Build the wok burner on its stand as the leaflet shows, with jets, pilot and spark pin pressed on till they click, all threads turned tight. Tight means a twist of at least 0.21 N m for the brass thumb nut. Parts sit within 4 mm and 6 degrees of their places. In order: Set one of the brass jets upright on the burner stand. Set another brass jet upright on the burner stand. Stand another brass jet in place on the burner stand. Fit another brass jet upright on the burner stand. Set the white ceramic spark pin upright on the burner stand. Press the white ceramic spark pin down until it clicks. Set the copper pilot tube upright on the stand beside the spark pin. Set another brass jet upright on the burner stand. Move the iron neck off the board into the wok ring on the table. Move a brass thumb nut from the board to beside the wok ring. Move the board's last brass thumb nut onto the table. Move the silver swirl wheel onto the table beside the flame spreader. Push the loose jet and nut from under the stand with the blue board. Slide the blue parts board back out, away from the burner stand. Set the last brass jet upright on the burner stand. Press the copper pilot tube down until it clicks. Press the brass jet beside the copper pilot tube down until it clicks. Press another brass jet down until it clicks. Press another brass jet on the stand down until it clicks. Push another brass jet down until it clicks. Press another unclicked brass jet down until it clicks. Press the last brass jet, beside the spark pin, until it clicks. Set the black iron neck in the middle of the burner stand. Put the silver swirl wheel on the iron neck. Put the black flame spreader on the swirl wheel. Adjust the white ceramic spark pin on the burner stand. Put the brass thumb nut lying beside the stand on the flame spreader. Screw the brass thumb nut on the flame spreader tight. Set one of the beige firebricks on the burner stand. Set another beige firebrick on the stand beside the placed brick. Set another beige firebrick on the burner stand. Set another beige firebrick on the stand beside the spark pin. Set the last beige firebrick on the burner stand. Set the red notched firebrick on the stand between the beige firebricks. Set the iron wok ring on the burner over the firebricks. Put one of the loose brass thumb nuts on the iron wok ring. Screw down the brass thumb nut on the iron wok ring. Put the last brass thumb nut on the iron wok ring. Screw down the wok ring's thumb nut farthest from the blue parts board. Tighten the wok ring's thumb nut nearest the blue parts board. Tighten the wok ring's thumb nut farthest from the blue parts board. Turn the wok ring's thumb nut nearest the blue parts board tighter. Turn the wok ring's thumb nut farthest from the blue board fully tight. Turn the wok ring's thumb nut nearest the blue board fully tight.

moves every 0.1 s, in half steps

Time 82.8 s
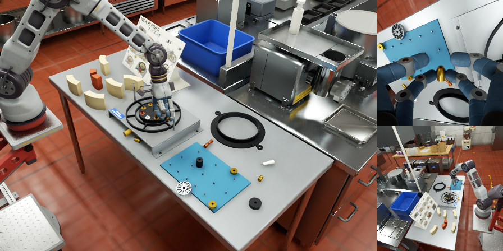C540 R483703506514594468458535584025t518479631i518521630m482514647r482487647e400588521

R458474591442458526500
R459492597442458532500
R455500599443458538500
R453504602445462546500
R451506602445466550500
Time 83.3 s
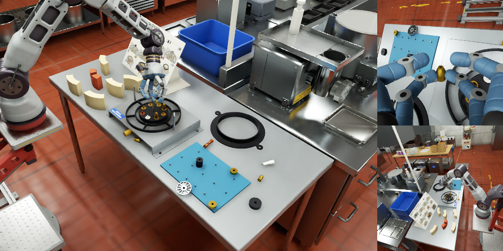C540 R471700531506569428419546537025t518479631i518521630m482514647r482487647e402593546

R453510600447470552500
R453516598448474554500
R454540591452480556500
R458566585455486551500
R465582567465490543500
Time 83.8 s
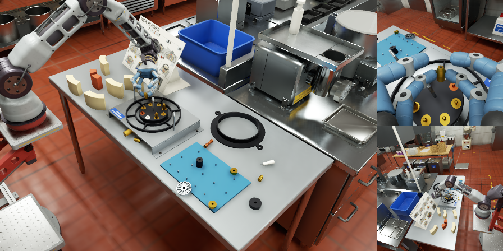C540 R459709555499532405401511505025t518479631i518521630m482514647r482487647e409616574

R473582548476494532500
R486566523487498517500
R495546508494500506500
R498522500
R500508500
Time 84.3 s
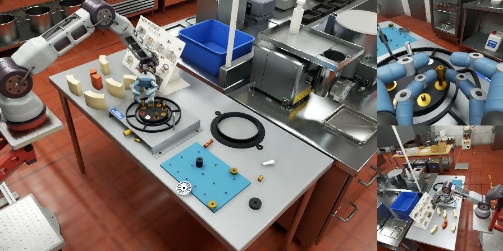C540 R456722559497523403400500503025t518479631i518521630m482514647r482487647e413633584

hold
hold
R502504500
R502508502502500498500
R502508502
R500504502
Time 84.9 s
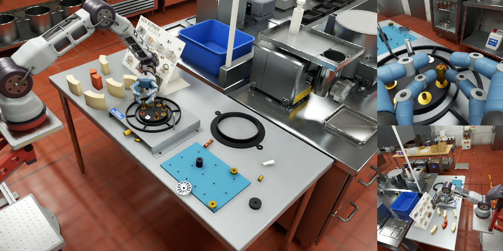C540 R457723560497524403400501503025t518479631i518521630m482514647r482487647e414634584

R500506500
R500506500
R500506500
R500506500
R500508500
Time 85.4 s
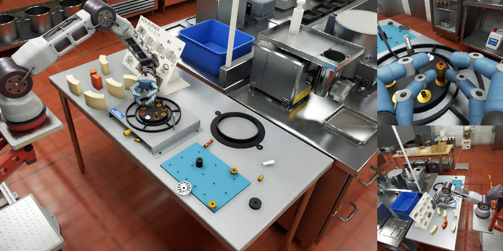C540 R457725560498524403400501503025t518479631i518521630m482514647r482487647e414635584

R500508500
hold
hold
hold
Rm500504499r500496499
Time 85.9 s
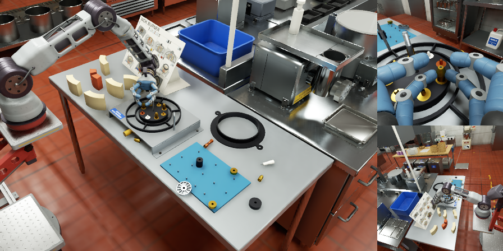C540 R457726560498524403400501503025t518479631i518521630m482515647r482488647e414636584

hold
hold
Rm500506500r500495500
Rr500494500
Rr500494500
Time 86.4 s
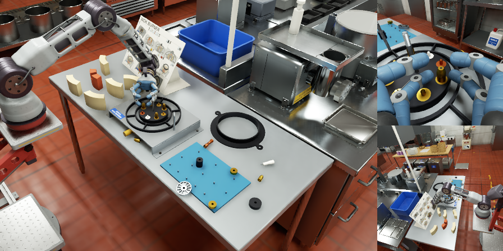C540 R457726560498524403400501503026t518479631i518521630m482522646r482481646e414636584

hold
hold
hold
R500486500
R500470500
R500442500
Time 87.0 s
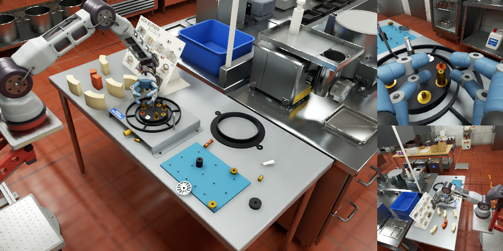C540 R457724560498524403400500503026t518479631i518521630m482522646r482478646e413634584

R500420500
R500408500
R500412500
R500434500498500500500
R500458500
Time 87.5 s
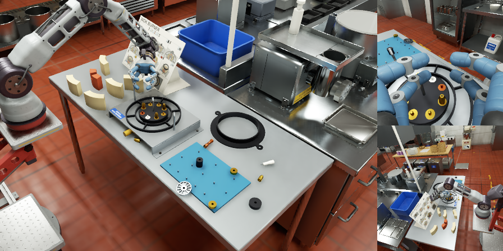C540 R456701560498524403400501502026t518479631i518521630m482523646r482478646e408619579

R500482502
R500494500
hold
hold
R500500500
B500495500
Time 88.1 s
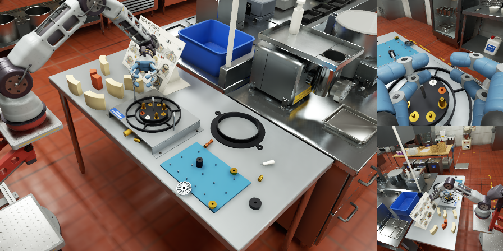C540 R457699560498523403400501503026t518479631i518521630m482523646r482478646e407618578

B500487500
B500476500
B500467500
B500458500
B500450500
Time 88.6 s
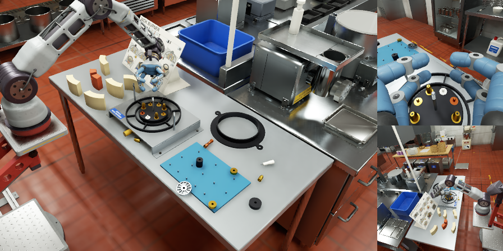C540 R466699550498523403400501502026t518479631i518521630m482523646r482478646e416618568

B501444500
B501439500
B500435500
B500431500
B500430500
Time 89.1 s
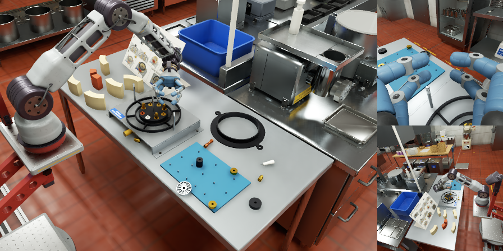C540 R486699528498523403400501503026t518479631i518521630m482523646r482478646e439618544

B500430500
B500432500
B500435500
B501439500
B501445501
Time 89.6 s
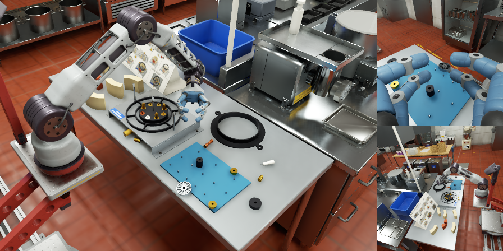C540 R513699499498523403400501503026t518479631i518521630m482523646r482478646e464618518

B500451501
B500459500
B500467499
B500476500
B500486500
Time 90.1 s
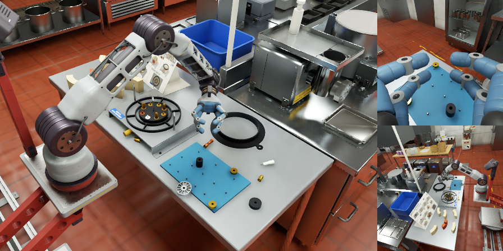C540 R527699484498523403400501503026t518479631i518521630m482523646r482478646e478618503

hold
hold
hold
hold
hold
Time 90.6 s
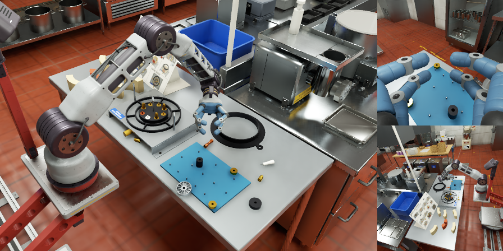C540 R528699483498523403400501502026t518479631i518521630m482523646r482478646e478618502

R506504500503504488500
R516510499506508474500
R528516496513514455500
R538522495518522437500
R546526493519530426500
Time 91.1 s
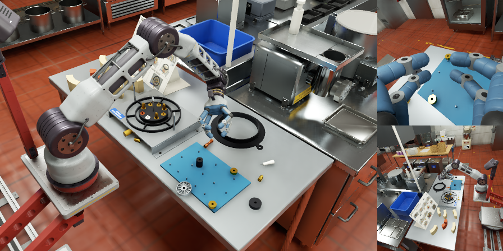C540 R534703483496535406409537518026t518479631i518521630m482523646r482478646e481618500

R548530495521534424500
R548528495521536424500
R548528493521540424500
R548530493519544428500
R548528493519548430500
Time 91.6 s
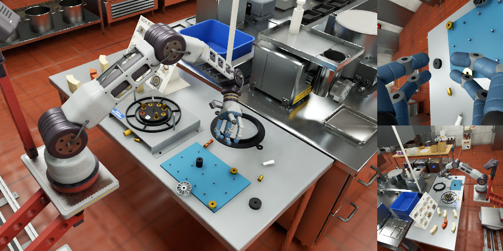C540 R546711481494553416457575550026t518479631i518521630m482523646r482478646e487621494

R548528495519550432500
R548528493519554434500
R548530493518558437500
R548528493518560441500
R548528495516562443500
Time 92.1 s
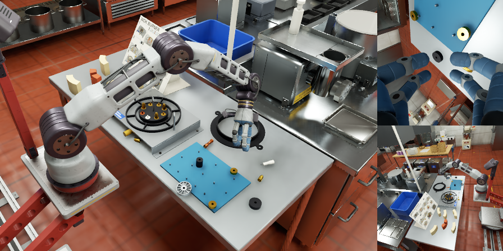C540 R560720480491573432541565564026t518479631i518521630m482523646r482478646e493625487

R548528493516566445500
R546530493516568449500
R546530493517570453500
R548530493515572455500
R548528493515574459500
